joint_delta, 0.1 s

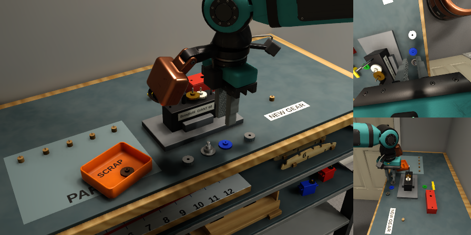R joints -39 2 99 0 79 -54, 541 384 84, 0 0 -100, -100 -5 0, 22. Camera 6 755 520, 74 -36 -56, -45 -89 -2

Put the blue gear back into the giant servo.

R499500521501479501500
